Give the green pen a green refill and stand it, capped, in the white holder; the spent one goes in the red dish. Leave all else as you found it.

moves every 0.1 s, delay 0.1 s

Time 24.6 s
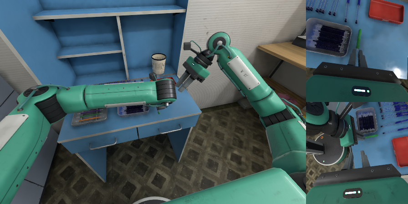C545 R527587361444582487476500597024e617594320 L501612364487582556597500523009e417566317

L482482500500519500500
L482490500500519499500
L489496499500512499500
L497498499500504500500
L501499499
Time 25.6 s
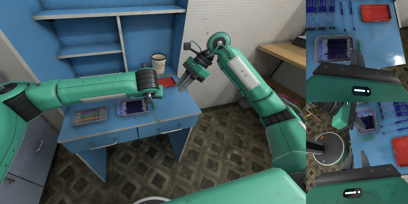C545 R527587361444582487476500597024e617594320 L495604363501582557600500497021e404562314

L516505473501487500500
L520506468501483500500
L518505471500485500500
L513504478500489500500e523498505
R499499499 L505502488500494500500e512493503
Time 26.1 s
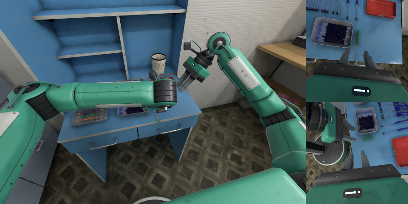C545 R527587361444582487476500597024e617594320 L503607350488582556598500520045e418564317

Re499502501
hold
hold
hold
hold
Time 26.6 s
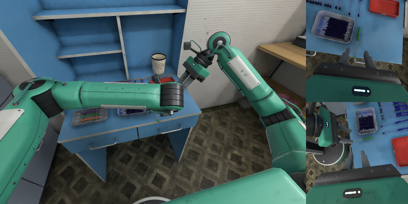C544 R527586361444582487476500597024e617594321 L504607349486582556597500524045e419562318

hold
L498505504500500500479
L497512510
L495521516
L494525519500501499500
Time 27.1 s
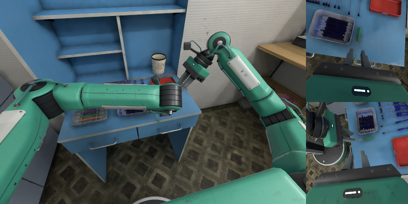C544 R527586361444582487476500597024e617594321 L503612353486582556597500524024e418564318

L494525518
L495522514501501500500
L497516508
L498512505
hold
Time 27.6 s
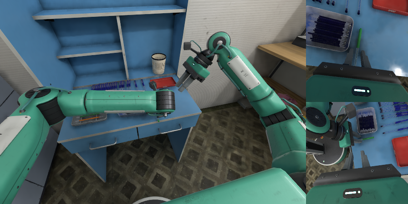C545 R527586361444582487476500597024e617594321 L501622359487582556597500523024e417569317

hold
hold
L500501499500500500476
hold
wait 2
L499501500
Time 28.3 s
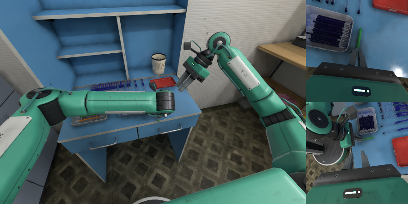C544 R527586361444582487476500597024e617594321 L502623360487582556597500523008e417570317

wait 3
L499492500
L499482500
L499469499500501499500
L498462498500502500500
L494465499500507500500
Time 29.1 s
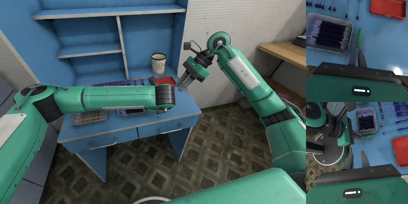C545 R527586361444582487476500597024e617594321 L501612360488582556598500521008e416564317

L488473501500512500500
L482482502500518500500
R498499499 L478488502500523500500
R493499499 L476491501500527499500
R486499500 L474491501500529499500
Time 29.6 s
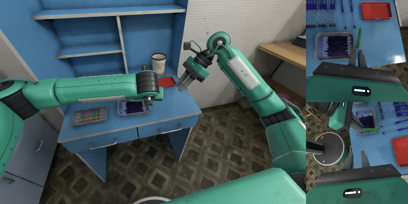C544 R526586361444582487476500597024e616594321 L492603361508582557599500486008e397560311

R478498501 L474491500500528500500
R471498502 L474491500501528500500e456498475
R463498502 L473490500501529499500e459497474
R457498502 L473491499500529500500
R453498502 L472491499500529500500
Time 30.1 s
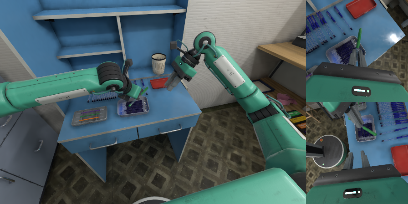C544 R512586362444582486476500597024e608595327 L480600361532582548583500444008e379558301

R452498503 L473491499500529500500
R454499503 L473491498500529500500
R457498502 L474491498500528500500
R462498502 L476492498500525500500
R469498502 L479494498500522500500
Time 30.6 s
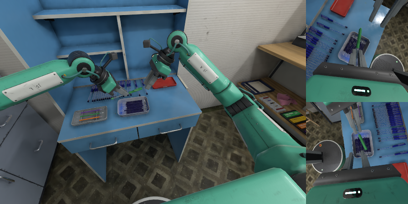C545 R489585364445582486476500597024e589594337 L467595361551582525545500411008e367561291

R478499501 L485495498501517500500
R485499500 L490496498501511500500
R492499499 L495498498500506500500
hold
hold
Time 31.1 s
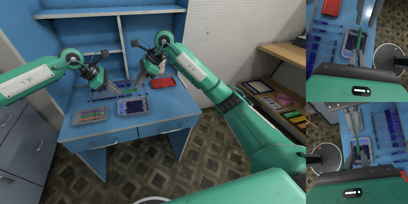C545 R480585365445582486476500597024e580593340 L461594361556582513523500403008e365563289

hold
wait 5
R501499500 L501499499
hold
R501499500
hold
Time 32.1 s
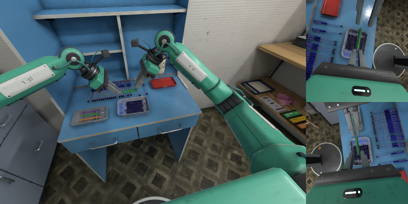C545 R480585365444582486476500597024e580593340 L461594361556582513524500403008e365563289

hold
R496503499
R492508499
R489512499
R488513499
R490511498
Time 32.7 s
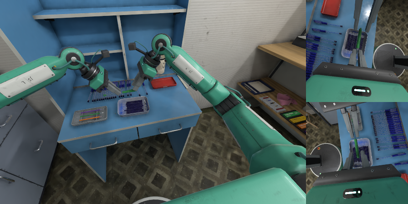C545 R476589365444582486476500597024e578594340 L461594361556582513524500403008e365563289

R493508498
R497504498501500500500
hold
hold
hold
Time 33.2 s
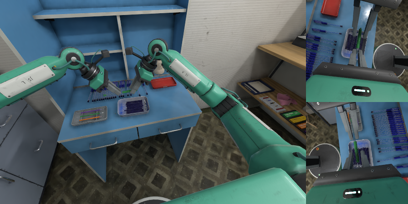C545 R474592365445582487476500597024e576596339 L461594361556582513524500403008e365563289

R500499499500500500476
hold
hold
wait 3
R506499501
R512499502
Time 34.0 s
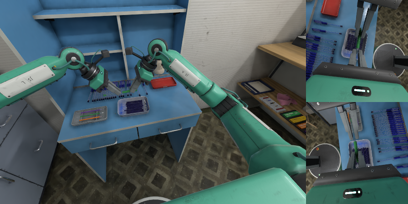C545 R474592365444582487476500597009e577596339 L461594361556582513524500403008e365563289

R521499505
R527499505e517503494
R535504506
R541512505
R544521502
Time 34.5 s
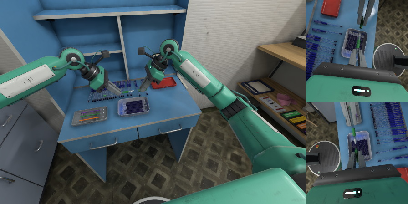C545 R489595368444582487476499597009e589598335 L461594361556582513524500403008e365563289

R544530500499499500500
R534537499
R522540499 L500499500
R510538499 L500499500501500496500
R503534499 L500498499502500492500
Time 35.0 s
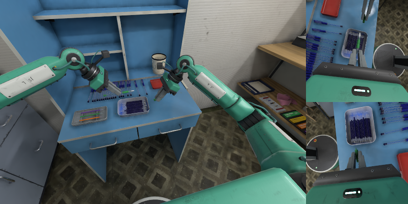C545 R504613368444582486476500597009e603605324 L461594361557581514524500403008e364564289

R500525499 L499498499504500486500
R500516499 L500498499505500481500
R500507499 L500497499506499476500
L500495499507499473500
L499495499508499471500
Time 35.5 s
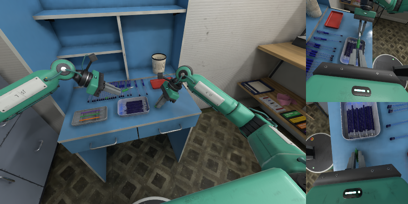C545 R505622368444582486476500597009e604608322 L461593361578559519524500403008e360575282

L499495499508500472500
L498495500507500475500e504544481
L498495500506499478500
L499496499504499483500
R500499499 L499498498503500488500
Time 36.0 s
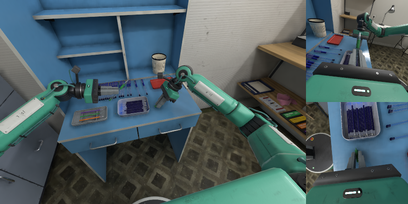C544 R505621368444582486476500597009e604608322 L460590361595517524525500403008e359597271

hold
hold
hold
R500500499
R500502499
R500503499
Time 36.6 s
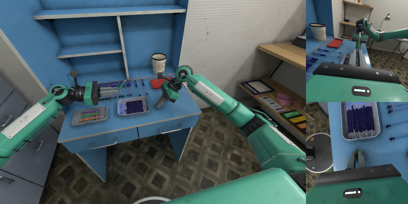C544 R504621368444582486476500597009e604608322 L460590361597510524525500403008e361603268

R500503500
R500499499
hold
hold
hold
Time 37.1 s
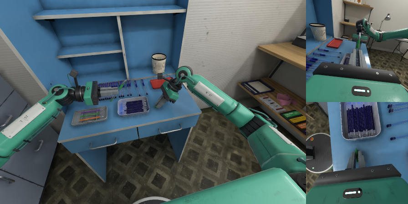C544 R504622368444582486476500597009e604609322 L460590361597510524525500403008e361603268

hold
hold
R501499500500500500513
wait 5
R500498499
R501495499
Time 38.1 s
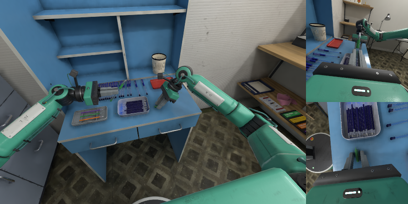C544 R505622368445582486476500597022e604608322 L460590361597510524525500403008e361603268

R502491500
R504485500
R505481500499501500500
R504476501495508499500
R502471501489517497500
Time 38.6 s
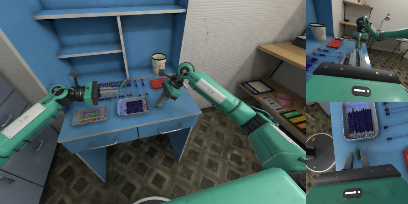C544 R506617368444582486476501597022e605606323 L460590361597510524525500403008e361603268

R498467500481528495500
R492465499475537494500
R485466498472540494500
R480468497472541495500
R477470497472541495500
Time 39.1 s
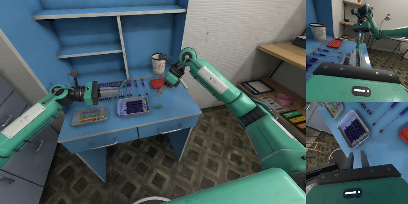C544 R502599369443581485534539585022e599599330 L460590361597510524525500403008e361603268

R476470497472541494500
R475470496470541494500
R474470496470541495500
R475471497470540495500e475489513
R476471497470540494500e474487513
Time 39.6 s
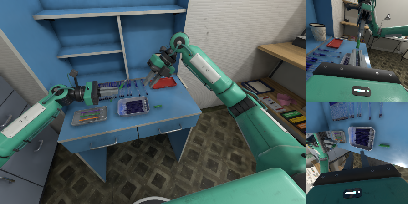C544 R489584367440579485578561513022e588592338 L460590361597510524525500403008e361603268

R478473496470539494500
R479475496470540494500
R481481497469539494500
R483487497469539494500
R485495497469539493500
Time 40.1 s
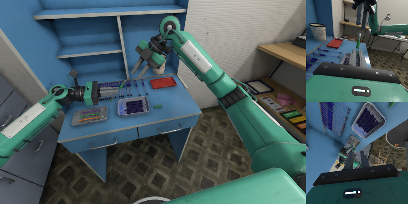C544 R479572366438577484567541438022e580586342 L460590361597510524525500403008e362603268

R487501496470538493500
R491505496475531494500
R495506497482523495500
R497504498490513498500
R499501499
